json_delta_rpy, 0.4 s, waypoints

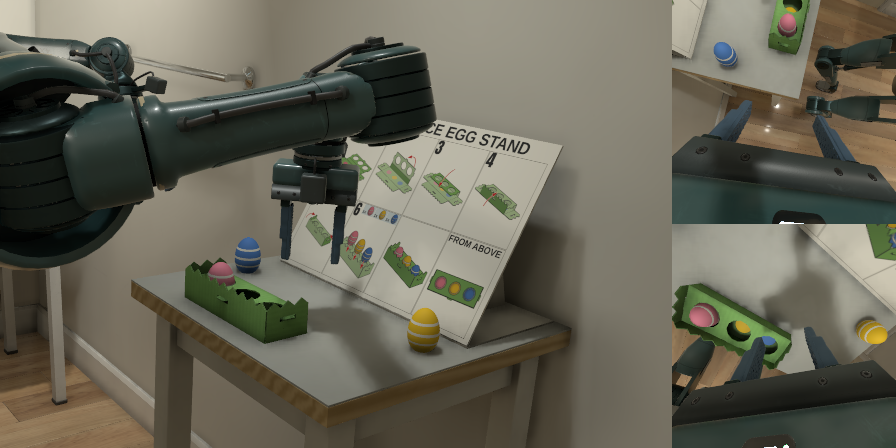R 473 -67 101, 0 0 -100, 72 -69 0, 56. L 385 254 132, 1 -50 -87, -100 -3 1, 86. Base. Camera -198 -893 421, 63 73 -25, 77 -64 8

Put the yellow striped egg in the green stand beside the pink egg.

{"right": {"position": {"x": 75.3, "y": -151.3, "z": -3.2}, "rotation": {"roll": -0.2, "pitch": 0.0, "yaw": 0.0}}, "left": {"position": {"x": 0.0, "y": 0.0, "z": -0.2}}, "base": {"forward": 0.1, "left": 0.0, "turn_left": 0.0}}
